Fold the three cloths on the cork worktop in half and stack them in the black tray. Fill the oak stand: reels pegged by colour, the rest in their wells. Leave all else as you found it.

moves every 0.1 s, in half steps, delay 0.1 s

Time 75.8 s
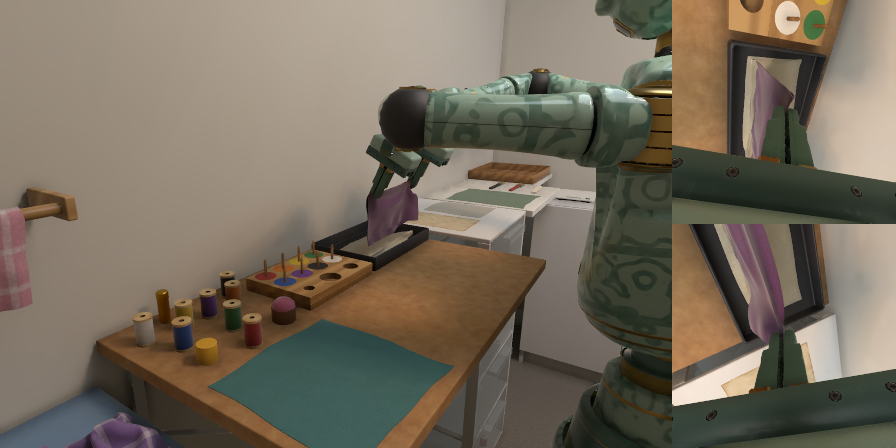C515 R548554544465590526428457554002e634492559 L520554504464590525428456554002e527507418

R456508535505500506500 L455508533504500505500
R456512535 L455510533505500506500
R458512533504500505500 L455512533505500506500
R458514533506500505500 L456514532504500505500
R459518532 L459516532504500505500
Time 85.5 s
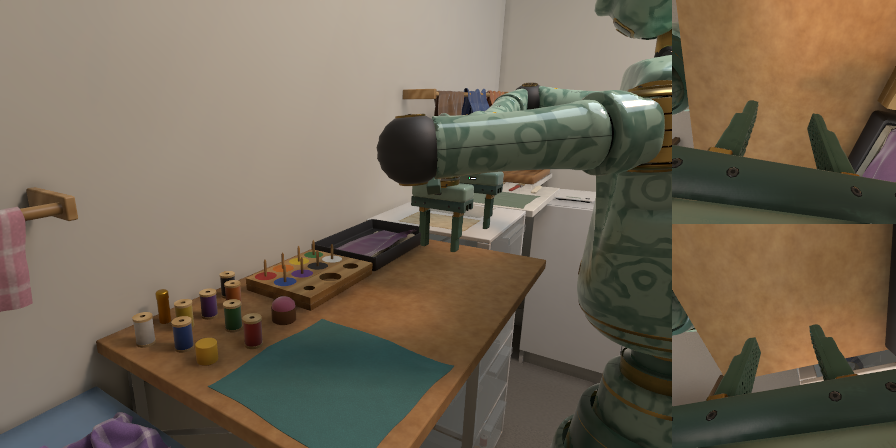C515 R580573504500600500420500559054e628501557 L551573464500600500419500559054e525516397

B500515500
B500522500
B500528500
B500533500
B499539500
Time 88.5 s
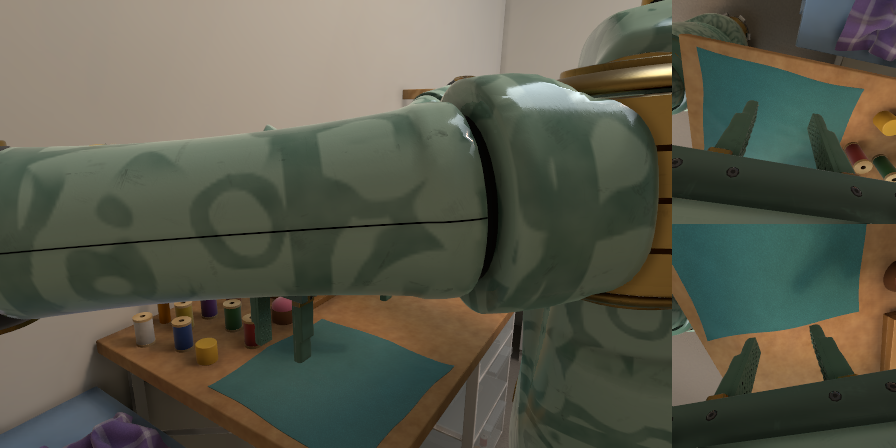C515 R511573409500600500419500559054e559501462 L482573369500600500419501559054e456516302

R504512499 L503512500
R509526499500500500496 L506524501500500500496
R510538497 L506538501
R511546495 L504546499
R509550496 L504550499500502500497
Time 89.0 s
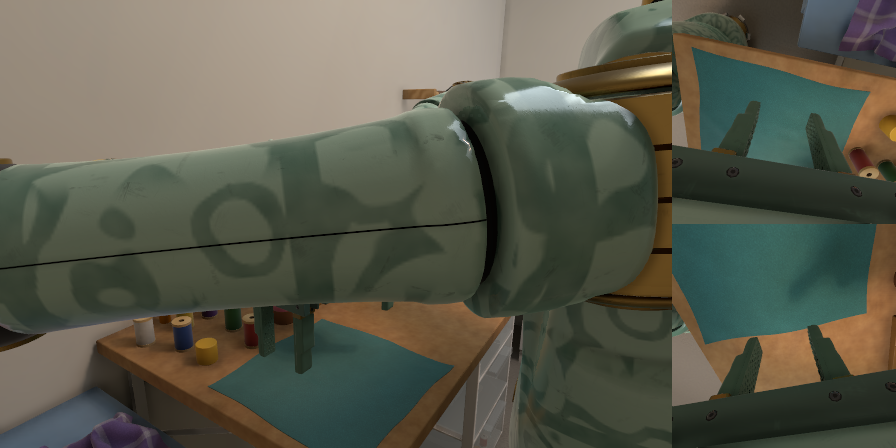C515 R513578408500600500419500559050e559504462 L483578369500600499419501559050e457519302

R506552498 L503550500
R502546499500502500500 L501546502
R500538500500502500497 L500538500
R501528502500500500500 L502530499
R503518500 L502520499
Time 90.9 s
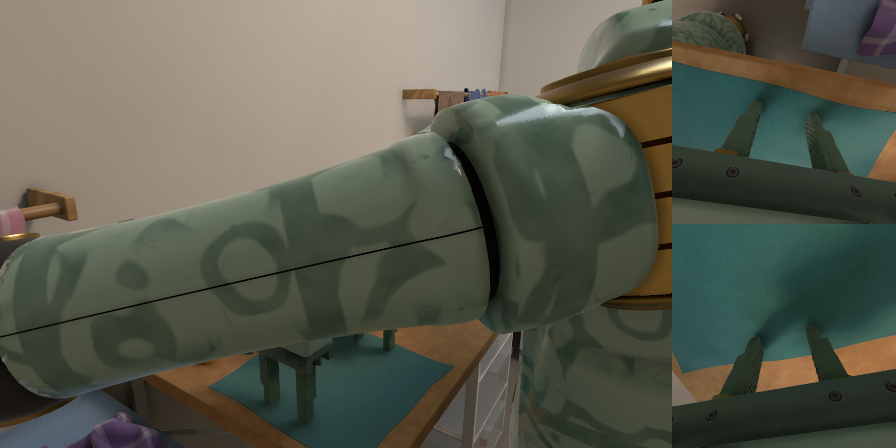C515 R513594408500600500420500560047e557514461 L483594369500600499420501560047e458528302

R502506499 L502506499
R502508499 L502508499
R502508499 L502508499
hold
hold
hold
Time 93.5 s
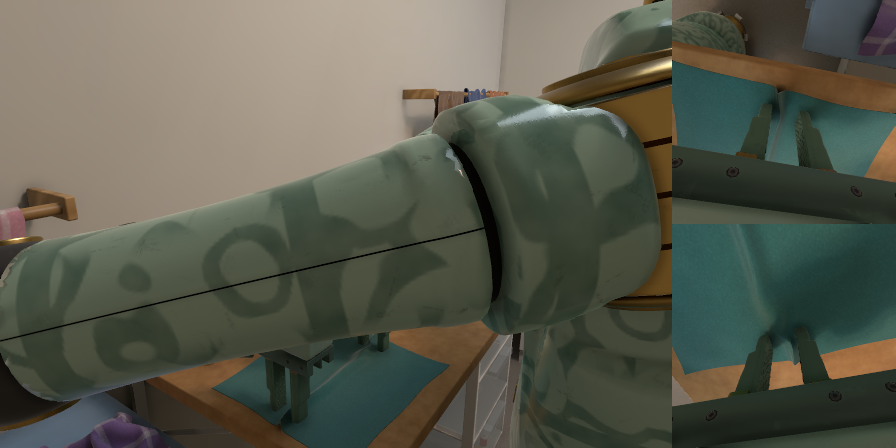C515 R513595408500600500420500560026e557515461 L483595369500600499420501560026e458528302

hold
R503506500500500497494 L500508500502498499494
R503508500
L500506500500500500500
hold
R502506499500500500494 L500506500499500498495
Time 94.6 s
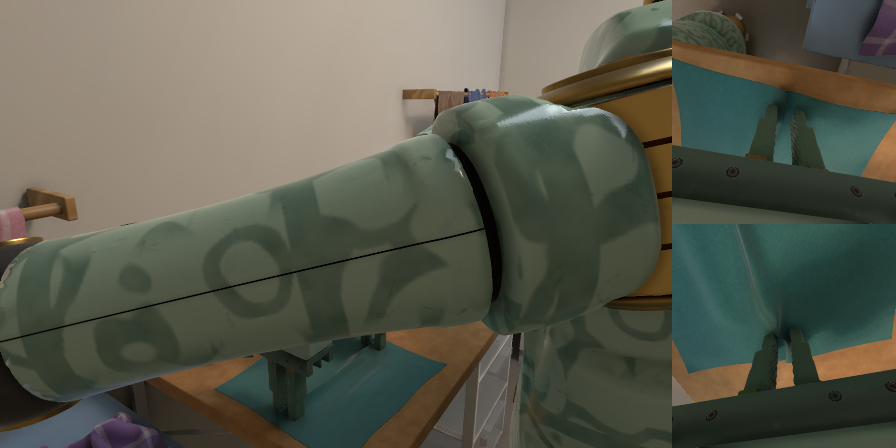C515 R513595408500600500420500560011e557515461 L483595369501600499420501559011e458529302

hold
R503508500 L502506499
R503508500500500500497 L502506499500500500497
R501508502500500500504 L500506500500500500497
R503506500
hold
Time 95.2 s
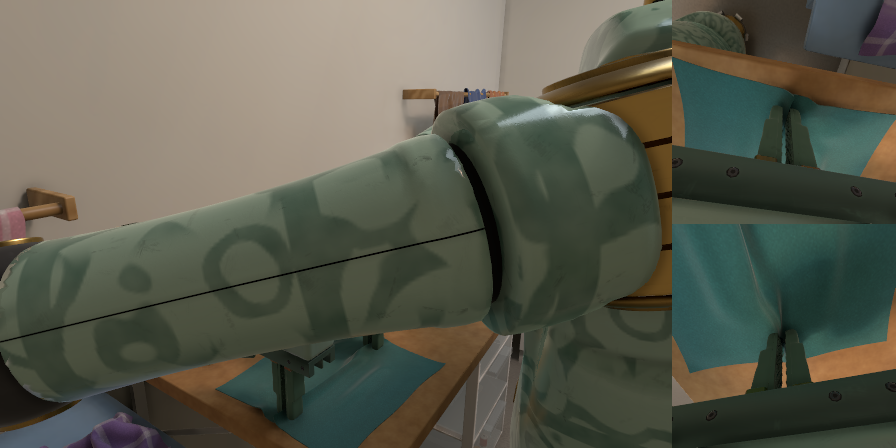C515 R513595408500600500420500560006e557515461 L484595369500600499420501559006e458529302

R503508500500500497490
hold
R503508500500500500500 L497508500
hold
L498506501
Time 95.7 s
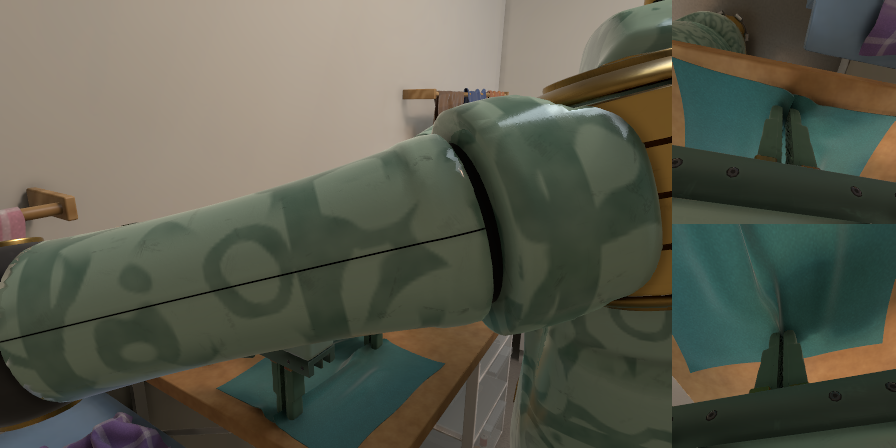C515 R513595408500600500420500559002e557515461 L484595369500600499420501560006e458529302

R503506500
hold
hold
R503508500
hold
hold
L498508501
hold
R503506500
L498506501
hold
R503508500
hold
hold
hold
R503506500
hold
L498508501
R503508500
L498506501
hold
hold
hold
R503506500
hold
hold
R503508500
hold
hold
L498508501
R503506500
hold
R503508500 L498506501
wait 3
R503506500
hold
hold
R503508500
hold
hold
L498508501
hold
R503506500 L498506501
hold
R503508500
hold
hold
L498502501
L498500501502500499507
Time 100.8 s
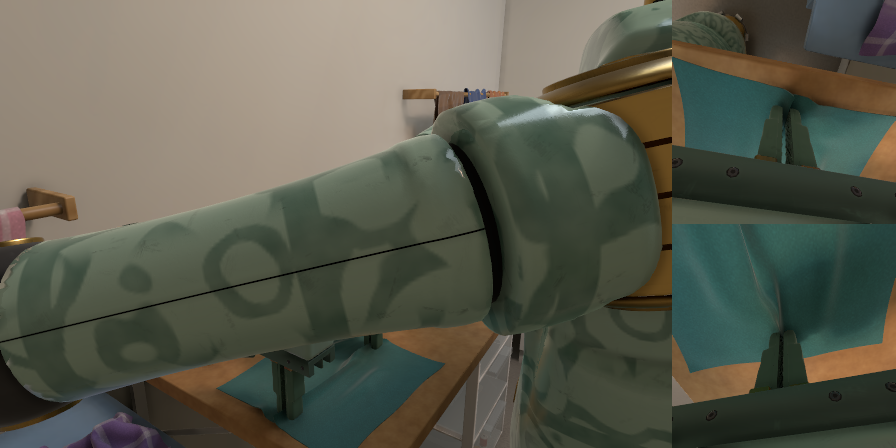C515 R513595408500600500420500559002e557515461 L484595369500600499420501559006e458529303

L496498501
L496498501500500500510
L495498504
L496500505
L497502502
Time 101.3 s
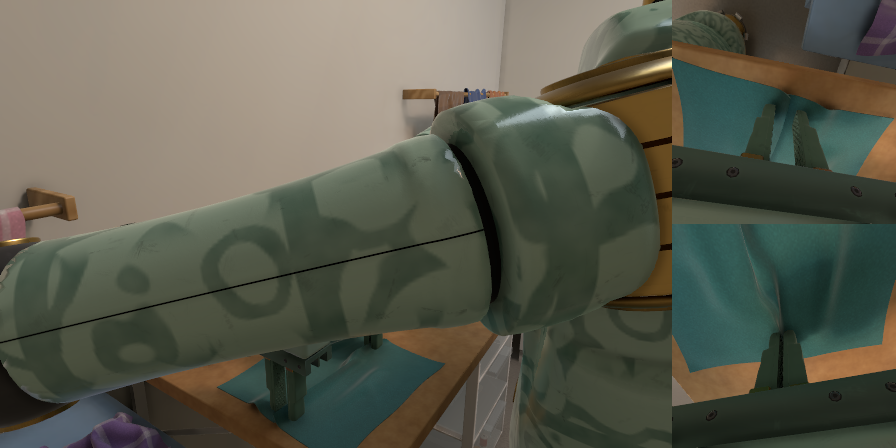C515 R513595408500600500420500559002e557515461 L483595369501600500420501559021e458528302

L498504501
L500502500
hold
hold
L500502500
L500504500
L500506500
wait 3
L500506500499500498493
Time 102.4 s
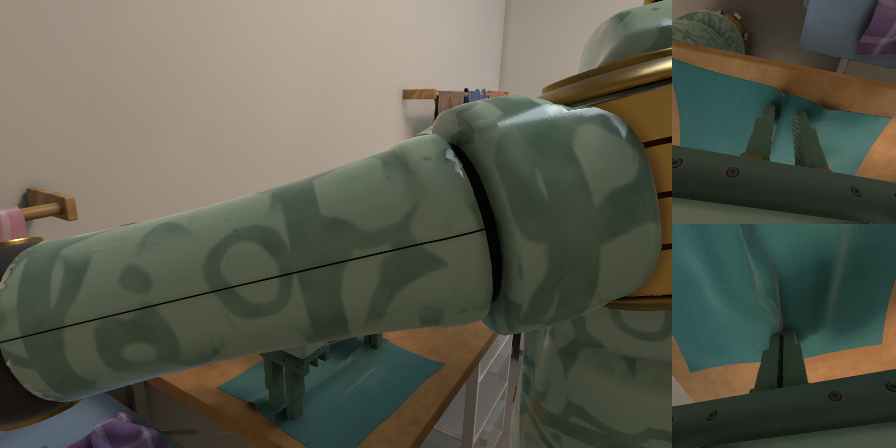C515 R513595408500600500420500559002e557515461 L482595370501600500420501559021e458529303

hold
hold
hold
L500504500500500500494
hold
L500506500
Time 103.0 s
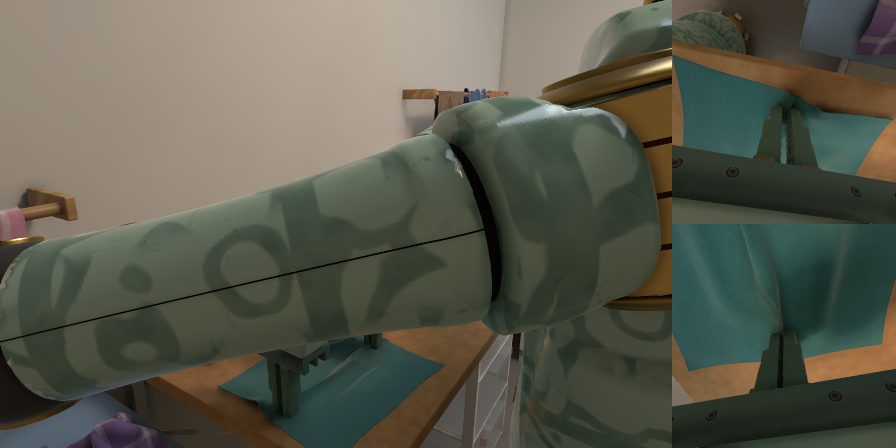C515 R513595408500600500420500559002e557515461 L482595370501600499420501559007e458529303

hold
L500506500500500500495
hold
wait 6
R501496502 L500492500
R501480502 L500478500
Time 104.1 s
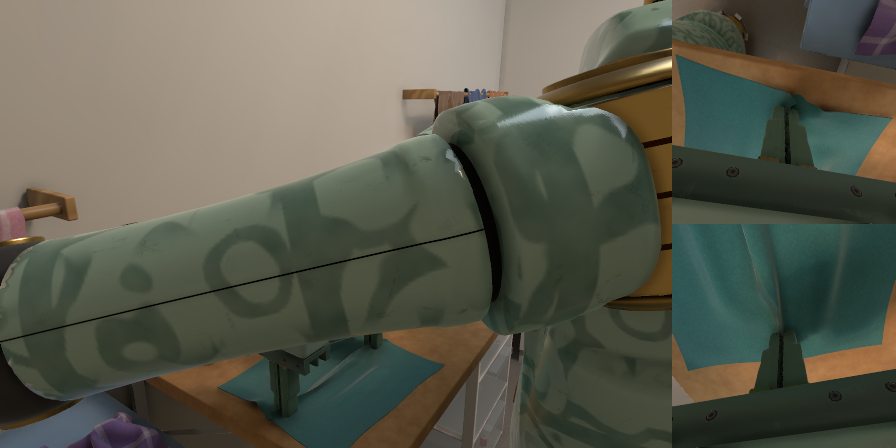C515 R513595408500600500420500559002e557515461 L482595370501600499419501559002e458529303

R498462501 L502460499
R498450501 L502448499501500502500
R497446502501500502500 L500446500502500503500
R495444504502500503500 L498446501504500505500
R494444505506500505500 L498444504505500506500
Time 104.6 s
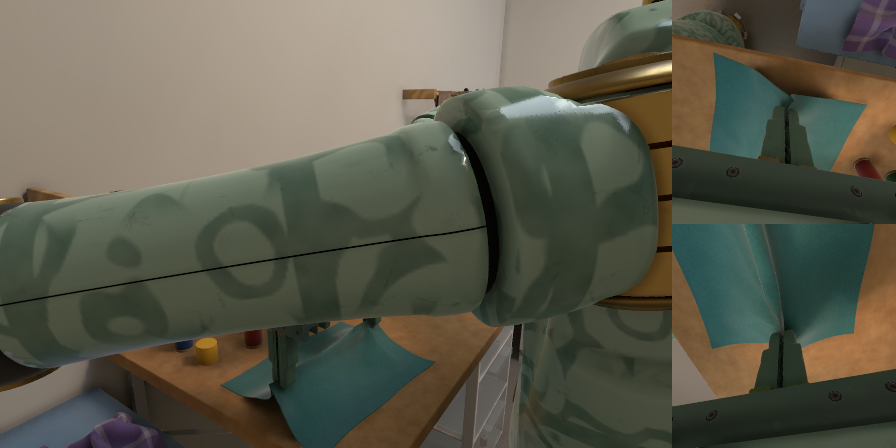C515 R513583408499600500420499559002e558508462 L482583370499600501420499559002e457523302

R495442506507500507500 L496442505506500508500
R496444508507500510500 L493442507506500508500
R494446509507500510500 L493446510507500510500
R492450513507500510500 L492452513507500510500
R490454517508502511500 L490454517508500511500
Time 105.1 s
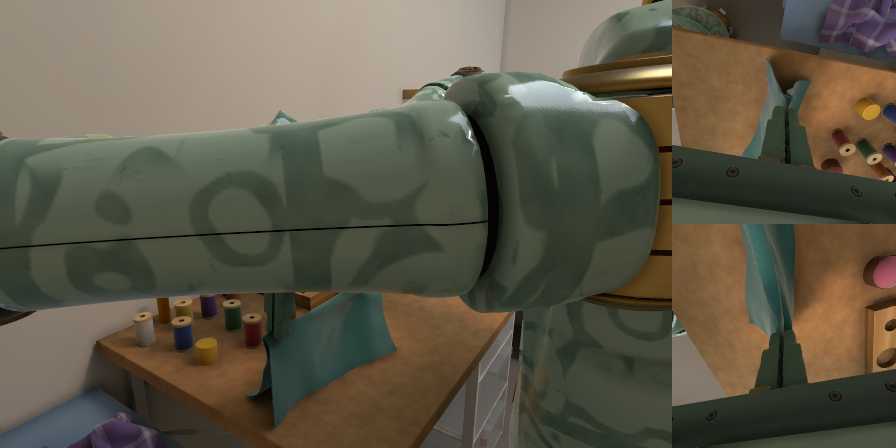C515 R511568411491599507420489559002e560498462 L481567372491599507420489559002e456515302

R486458525509500513500 L487458527509500513500
R483462534512500513500 L484462536509502516500
R484468539511500512500 L482468540509500516500
R485474538508500511500 L485476538509500513500
R488482531507500510500 L487482529509500509500
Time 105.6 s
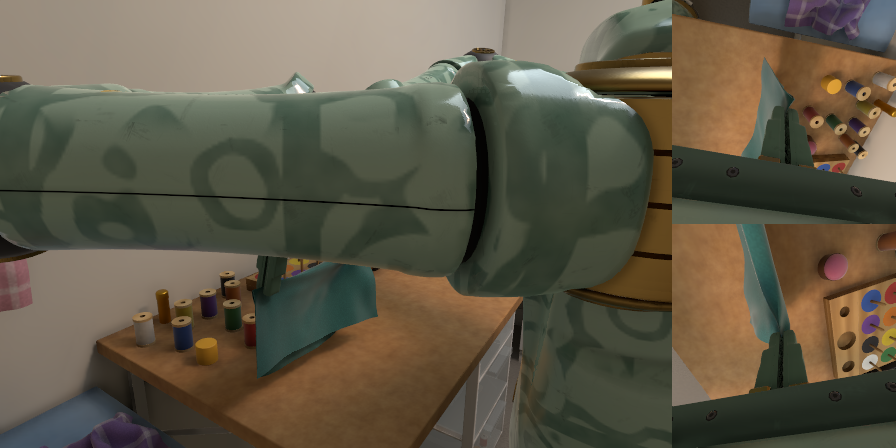C515 R507558419480597515422475558002e565490463 L476557381479597515422474557002e456508307

R491488521505500506500 L491488521506500505500
R495494511502500503500 L495494511
hold
R500500500501500502500 L500498500
hold
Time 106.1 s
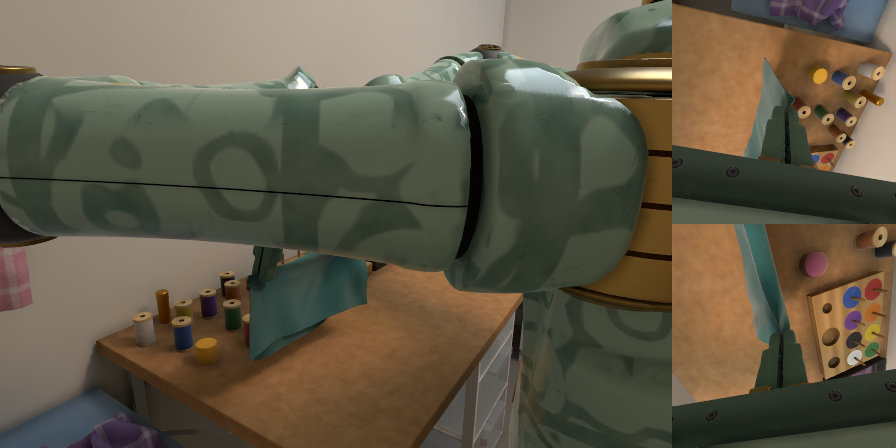C515 R505555423476595518423470557002e568488465 L475555385476595519423470557002e457507309

hold
hold
hold
hold
hold
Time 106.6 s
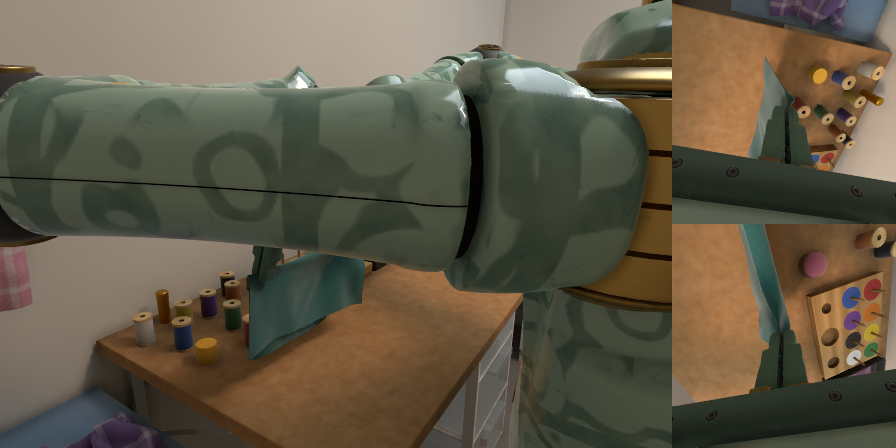C515 R505556423476595518424470557002e568488465 L475555385476595519423470557002e457507309

hold
hold
hold
hold
hold
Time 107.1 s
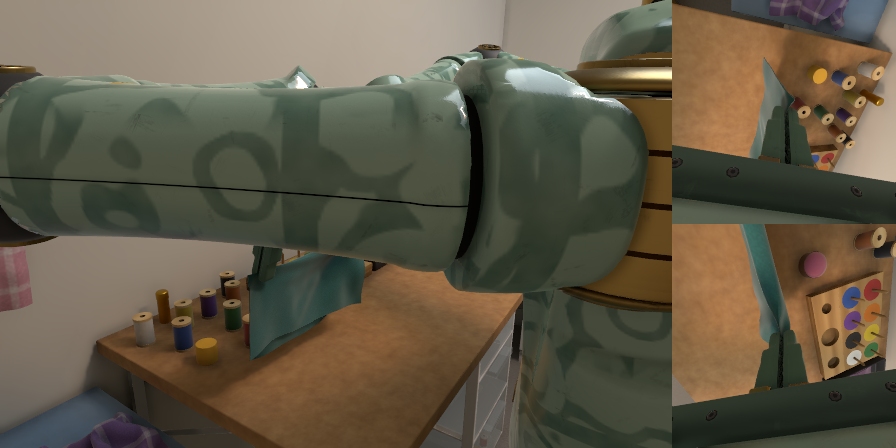C515 R505556423476595518424470557002e568488465 L475555385476595518423470557002e457507309

hold
hold
hold
hold
hold
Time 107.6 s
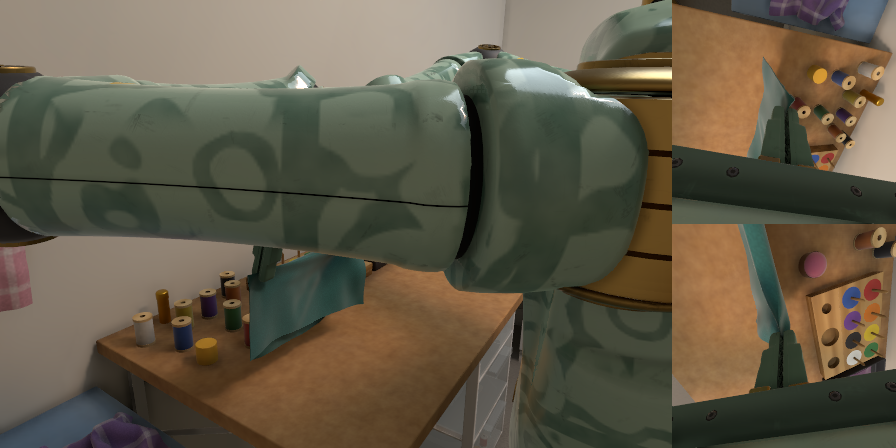C515 R505556423476595518424470557002e568488465 L475555385476595518423470557002e457507309

hold
hold
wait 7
B500499500
B500494500
B500486500
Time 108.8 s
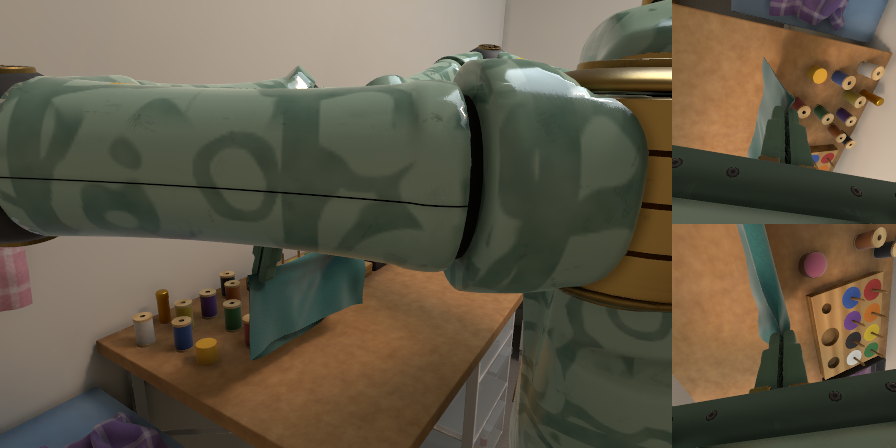C515 R505556423476595518424470557002e568488465 L475555385476595519423470557002e457507310

B500479500
B500473500
B501466500
B501460500
B500455500
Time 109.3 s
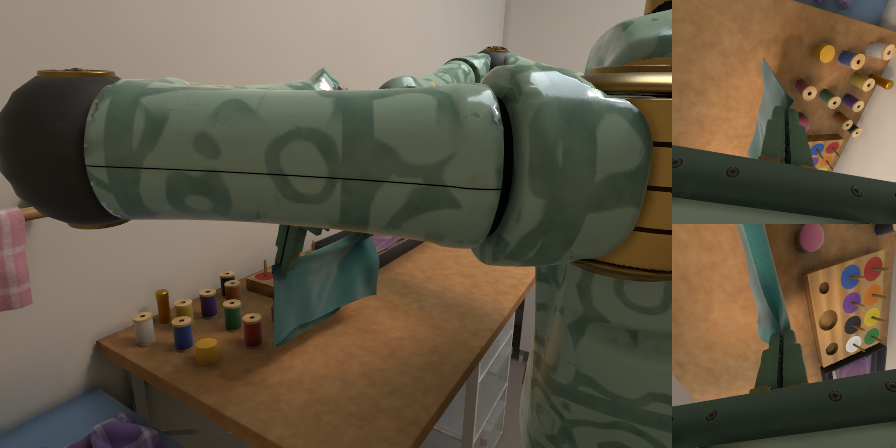C515 R512555433476595519424470557002e575488475 L482555395476595519423470557002e464507320

B500450500
B501446500
B501443499
B501440499
B501439500
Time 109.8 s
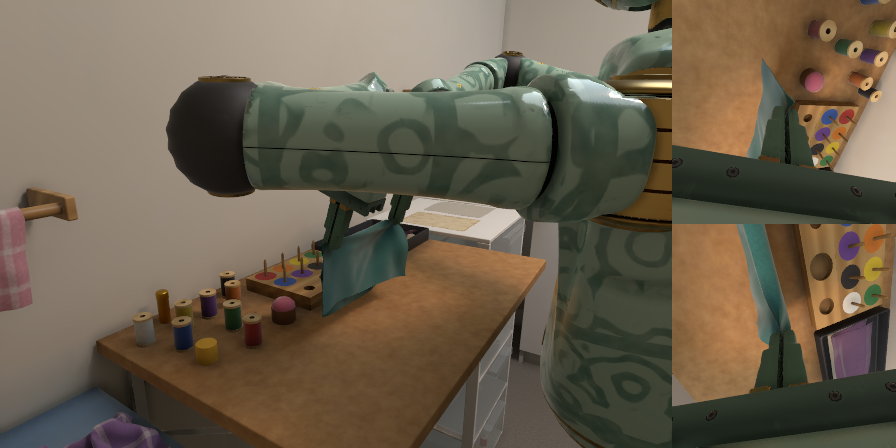C515 R529556457476595519424470557002e592488498 L498555418476595519423470557002e480507343

R502498499 B500438500
B500438500
B501438500
B501441500
B501444500
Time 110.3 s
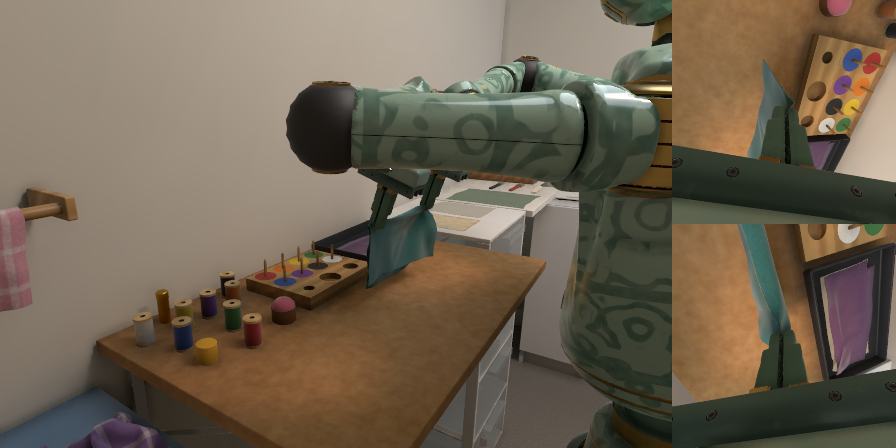C515 R549555484476595518424470557002e612488526 L519555446476595519423470557002e500507370

B500447500
B500451500
B501455499
B501461499
B500467500
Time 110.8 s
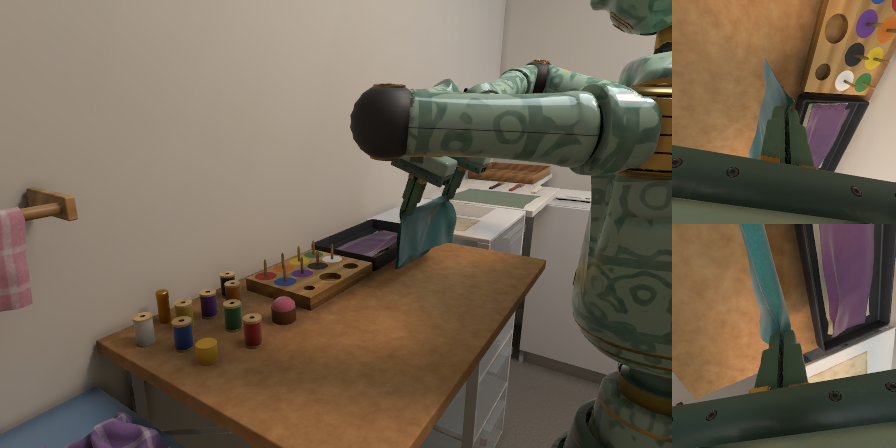C515 R566555507476595518424470557002e628488549 L535555469476595519424470557002e517507394

B500473500
B500480500
B500488500
B500495500
hold
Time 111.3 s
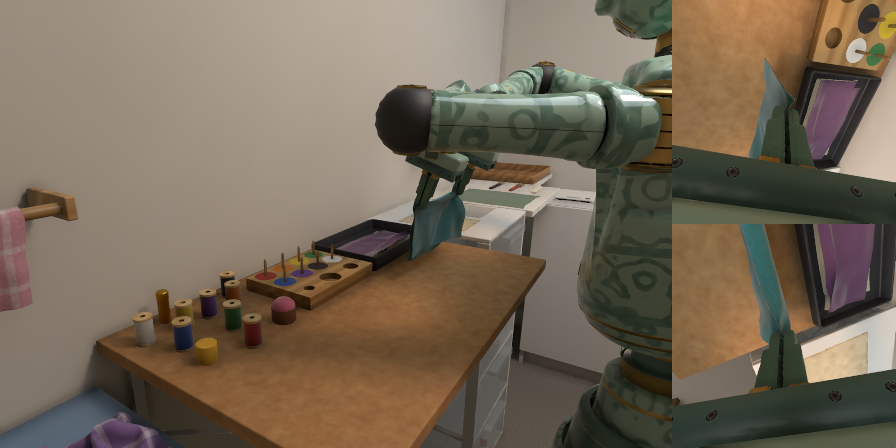C515 R573556518476595518424470557002e636488559 L543555480476595518424470557002e524507404

hold
hold
hold
R493496510501500502500 L494496509501500502500
R482492520502500503500 L486494518502500503500
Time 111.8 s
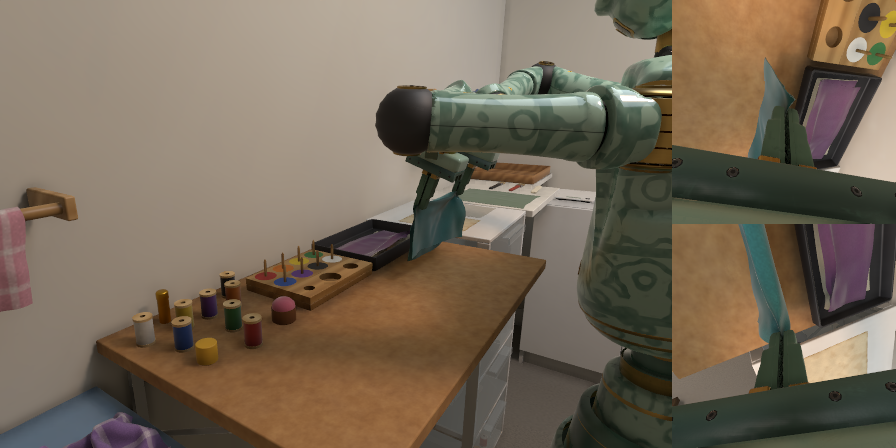C515 R573556518476595518424470557002e636488559 L543555480476595519424470557002e525507404

R473490532502500503500 L477492529504500505500
R467490539504500505500 L471490536504500505500
R463490541505500506500 L467490536504500505500
R461492541505500506500 L465492537505500506500
R462494540505500506500 L465494537505500506500
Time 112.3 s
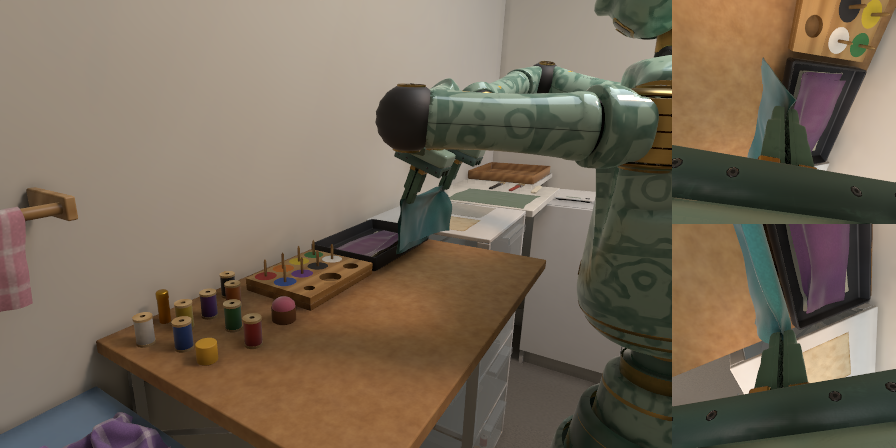C515 R565553527473594521425466556002e637488560 L536553488473594521425466556002e525506409

R462496540505500506500 L464496539503500508500
R461498541503500508500 L461498538505500506500
R459498539505500506500 L461498538505500506500
R460498537505500506500 L459498539505500506500
R460498537505500506500 L459498539505500506500
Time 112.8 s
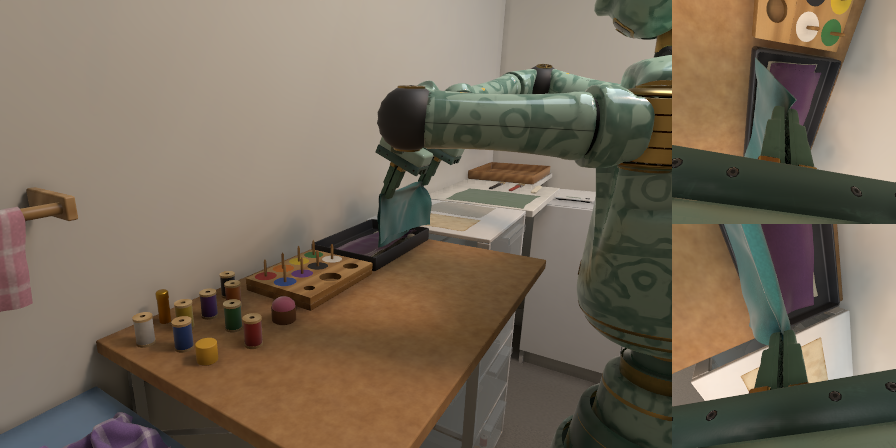C515 R554553538468592524427460555002e635490559 L526553498468592523426460555002e526507415

R457500536505498506500 L455498537505500506500
R456500534504500505500 L456500534505500506500
R455504533504500505500 L456502534506500505500
R455506533505500506500 L455506533506500505500
R456508532505500506500 L455510533505500506500
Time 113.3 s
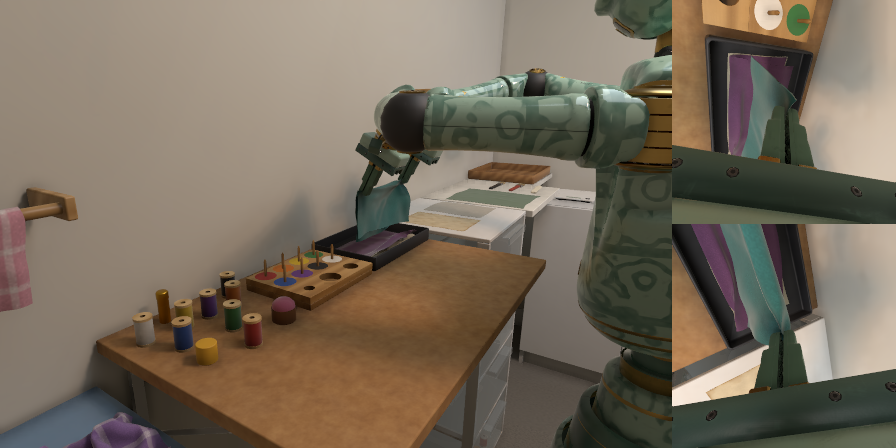C515 R542553548464589527428455553002e630493557 L514553508464589527428455553002e528508422

R458512531505500506500 L455512533505500506500
R458514531 L459514532504500505500
R460518529504500505500 L461516528504500505500
R466520525 L466518525
R472520520 L472520523
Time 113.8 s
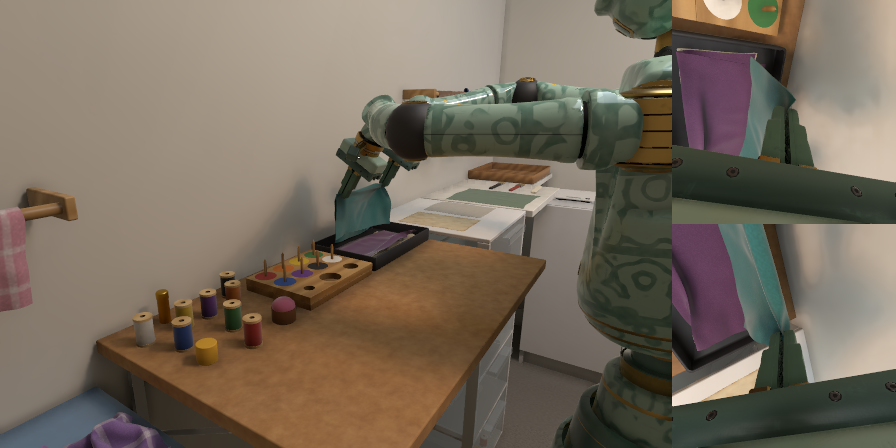C515 R530557557461587530430451552002e623499553 L501557517460587529430451552002e531512429

R479516515 L480516517
R487512509 L487512509
R494506502 L495506504
hold
R502498499
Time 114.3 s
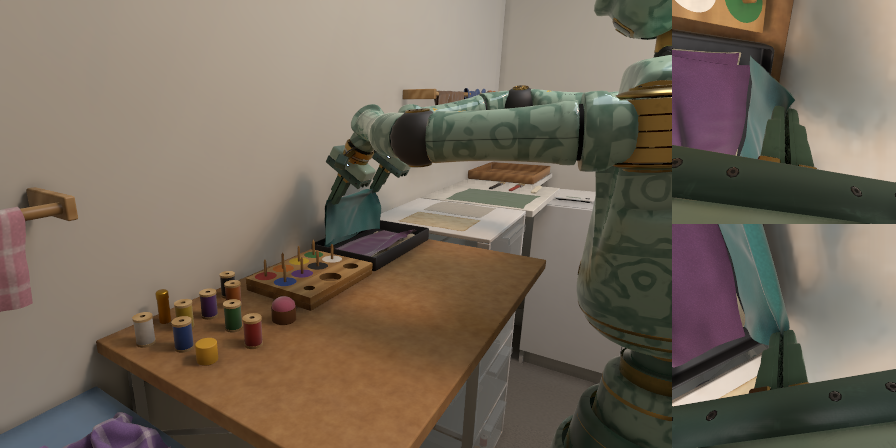C515 R525562561460587530431450552002e619503550 L496562521460587529430450552002e533515434

hold
hold
hold
hold
hold
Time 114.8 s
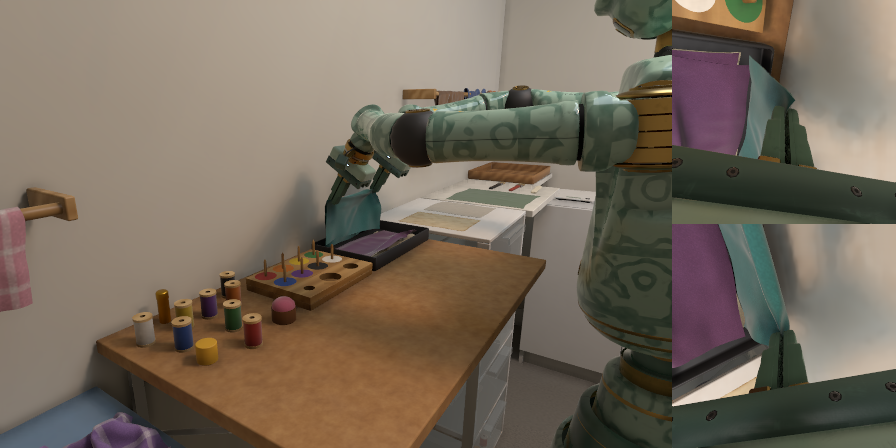C515 R525562561460587530431450552002e619503550 L496562521460587530430450552002e533515434

hold
hold
hold
L500500500
R503504498 L502504499
R506510495 L506510495
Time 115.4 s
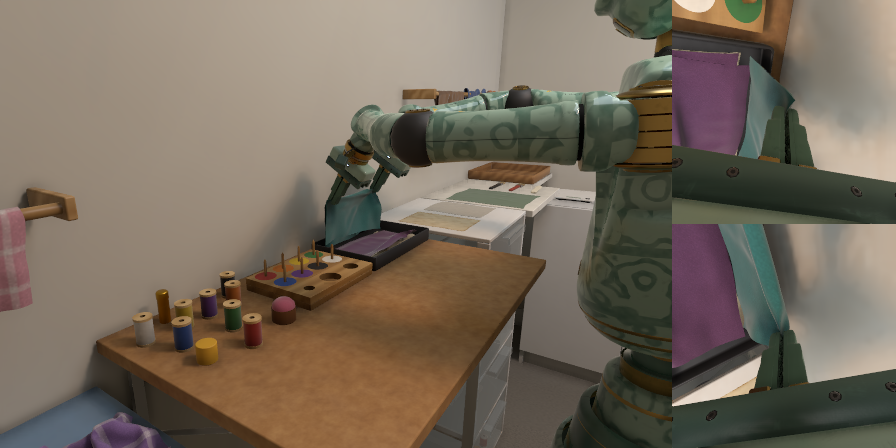C515 R525562561460587530431450552002e619503550 L496562521460587530430450552002e533515434

R510516493 L510516493
R513518491 L511520492
R516518488500498500500 L516520491
R518518487 L516518488502500499500
R518516487 L516516488
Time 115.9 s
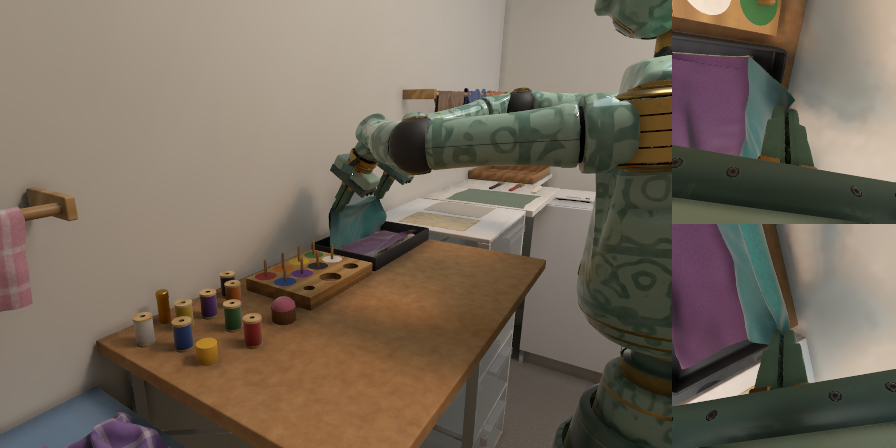C515 R528567558460587530430450551002e621505552 L499567519459586530430450551002e533518432

R518516487 L518516487
R518514487 L519516486
R519514486 L519516486
R519516486499500498500 L519514486
R519516489 L519514486499500498500
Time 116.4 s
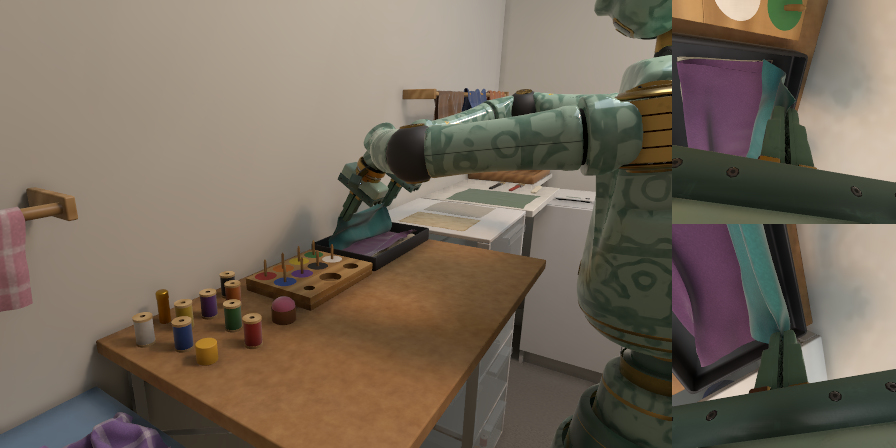C515 R533571555460587529430450551002e624506555 L504571516460586530430450551002e531521427

R518516487499500498500 L519516486
R518516487 L518518487499502498500
R518516487499500498500 L518518487498502497500e497498492
R518516487 L518518487e496492491
R518518487499500498500 L518516487499500498500e497494492
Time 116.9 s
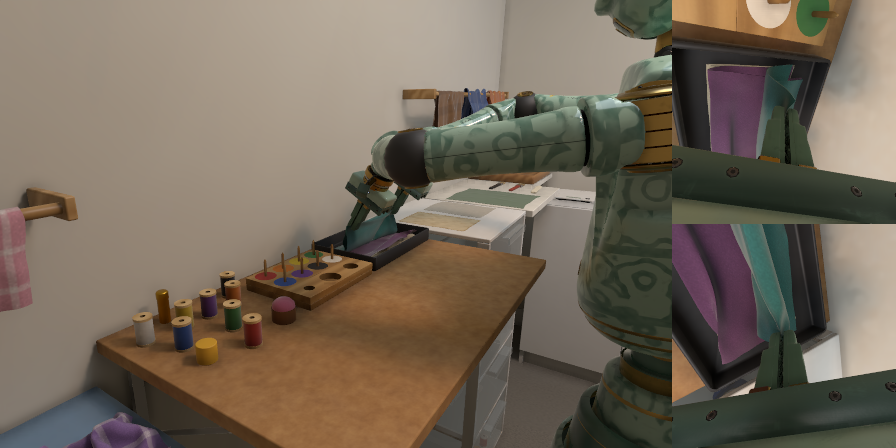C515 R538576551461588528429452552002e626507556 L509576512462588529430452552002e530522424

R518518487498500497500 L518518487499500498500e497498492
R518518487 L518518487499500498500
R518518487499500498500 L518518487498500497500
R516518488 L516516488
R516518488499500498500 L516518488499500498500
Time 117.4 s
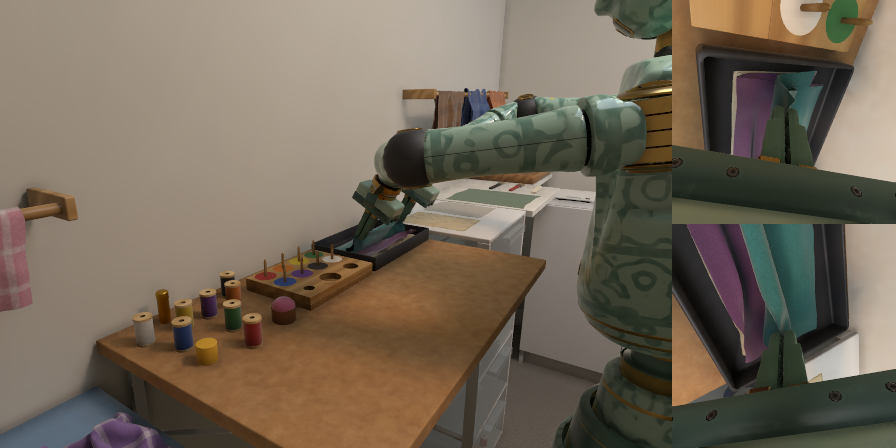C515 R542581548462589527428454552002e628509558 L513581509463589528429454553002e529522422

R516518488498500497500 L515518487499500498500
R516518488 L516518488499500498500
R515516489 L516518488499500498500
R513514491499500498500 L513514491499500498500
R510510493 L510510493499500498500
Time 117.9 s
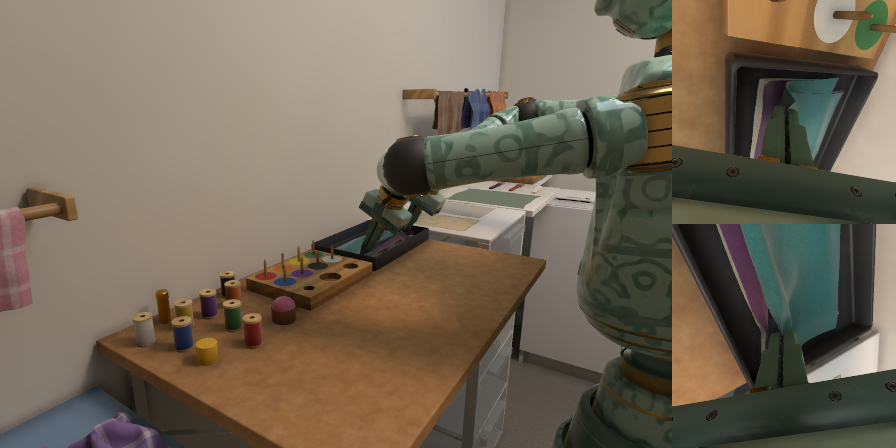C515 R546586545464590526428456553002e629511558 L517586506464589527428455553002e529525420

R508508494 L506508495
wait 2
L502498499
hold
R500498500500500500513 L502498499500500500513
R499500498500502500500
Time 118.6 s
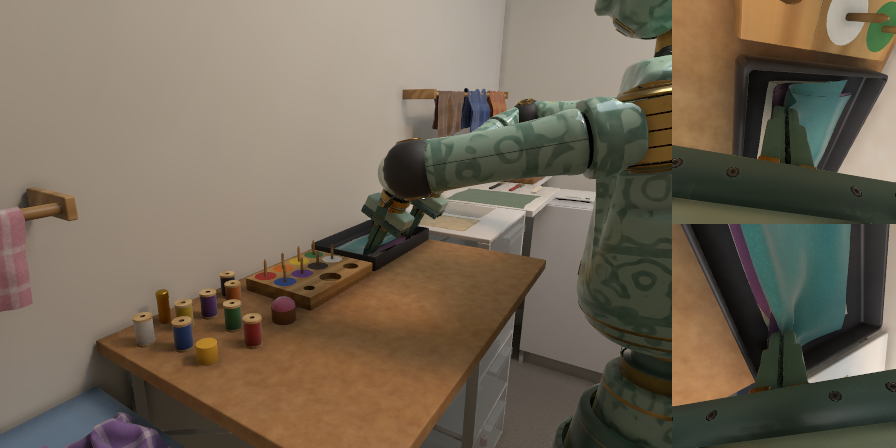C515 R548588544465590526427456553002e629512558 L518588505465590526428456553002e529526420

R500500497
hold
L502500499
R505500496498500497500 L505500496496500498500
R508500494495500494500 L508500494494500495500
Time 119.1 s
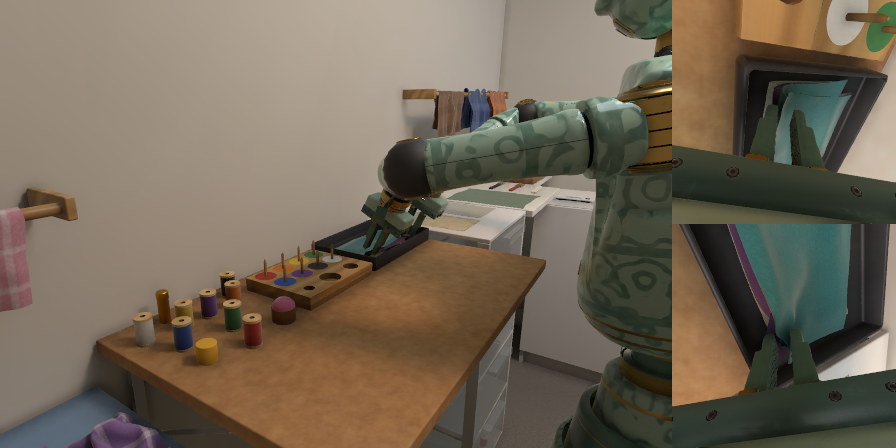C515 R548588544465590526428456554015e629512558 L518588505465590526428456553015e529526420

R510500493494500492500 L510498493494500492500
R511498492493500490500 L511498492493500490500
R511494492492500489500 L511496492492500489500
R510492493492500489500 L510492493492500489500
R510486493494500492500 L510486493494500492500
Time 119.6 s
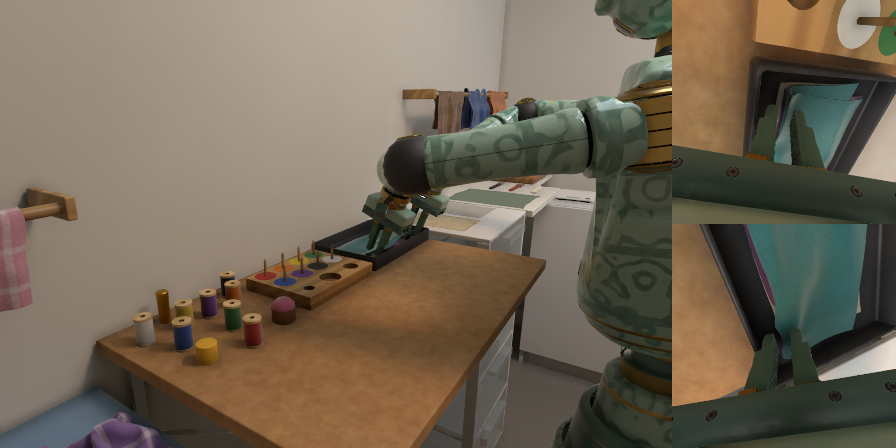C515 R550588542473594521425466556015e628511558 L521588503472594520425466556015e529524421

R508476494496500495500 L510478493496500495500
R506466495 L506466495
R504460495 L503460498
R498456501501500502500 L497454502501500502500
R489452508502500503500 L489452505502498503500
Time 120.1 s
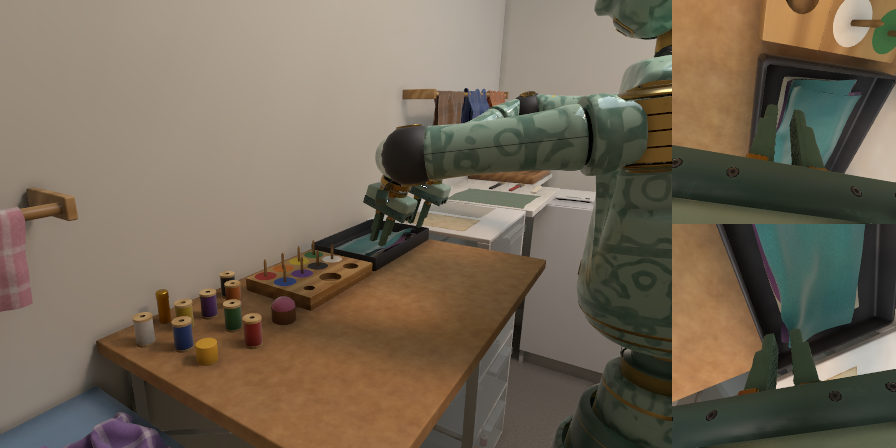C515 R552581541477596518423471557015e629506558 L523581502476596518423470557015e528520421

R484460512502500503500 L485462511502500503500
R484472512502500503500 L484474512501500504500
R490486507 L489486508
L497494502
hold
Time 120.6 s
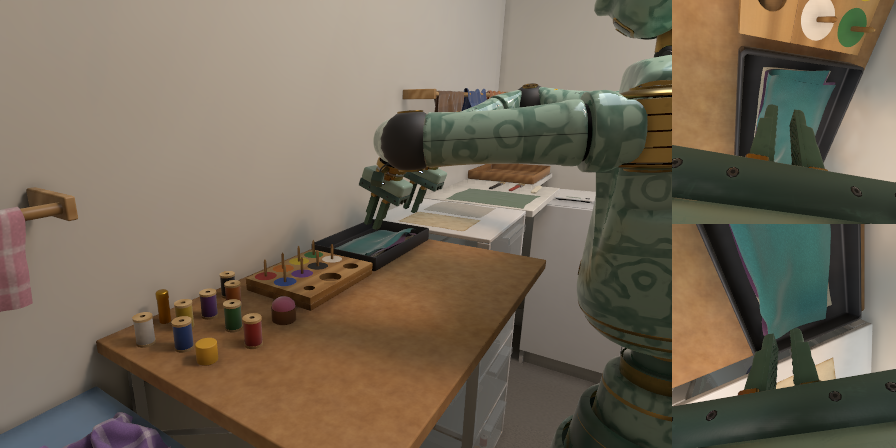C515 R548572544474595519424468556015e629502558 L519572504474595519424468556015e528515422

hold
R489502505 L492502506
R479504512 L482504516
R470510517 L473510524
R465514520 L468514528503500500500
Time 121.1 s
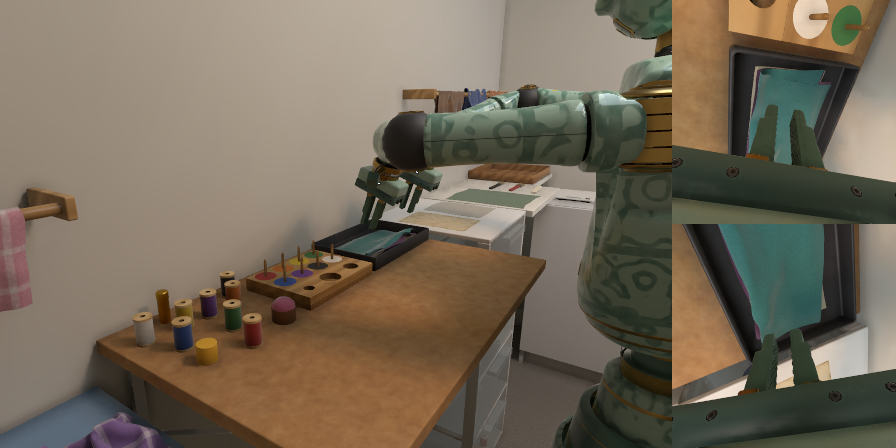C515 R545573545474595519424468556015e628503557 L516573507474595519424468556015e529515423

R464518521 L468516528
R467518519501500502500 L472518526
R471522518 L473520524
R473524517 L475522523
R475528516 L478528521
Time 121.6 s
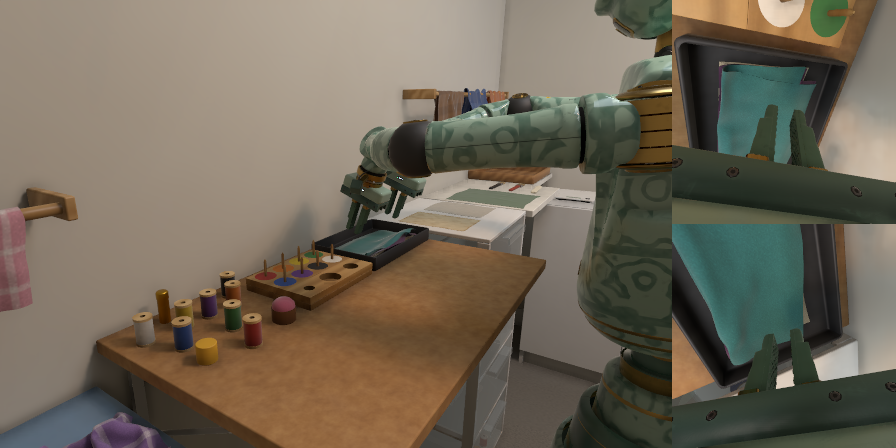C515 R536578551474595519424468556015e621508552 L508578514474595519424468556015e532519431

R478530514 L480532517
R481532511 L483532515
R486530508 L488530511
R490524507 L491524509
R495516504 L495516506
